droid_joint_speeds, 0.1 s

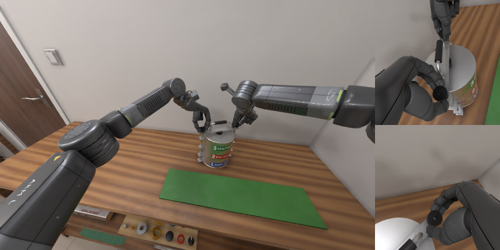R joints -58 147 62 84 75 -77 111, 629 -246 220, 20 14 -97, 57 -82 0, 24, tips 15 26 125, 23 64 126, 7 65 125, -10 43 56, -22 42 51. L joints 96 6 -74 51 101 -70 -7, 593 -75 221, -21 -14 -97, -57 82 1, 24, tips 16 -26 124, 24 -64 126, 6 -65 125, -10 -41 62, -21 -40 56. Torso joints 261. Base. Head -1 29. Camera 121 -2 551, 83 -1 -55, -1 -100 0

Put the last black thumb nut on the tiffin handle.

[-0.01, 0.02, 0.00, -0.03, 0.00, -0.01, 0.04, 0.91, 0.000, 0.000, 0.000, 0.000, 0.000, 0.000, 0.000, 0.000, 0.000, 0.000, 0.000, 0.000, 0.000, 0.000, 0.000, 0.00, 0.00, 0.00, 0.00, 0.00, 0.00, 0.00, 0.91, 0.004, -0.016, -0.004, 0.000, 0.000, 0.000, 0.000, 0.000, 0.000, 0.001, 0.001, 0.014, 0.000, 0.000, 0.000, 0.000, 0.000, 0.000, 0.00, 0.00, 0.00]
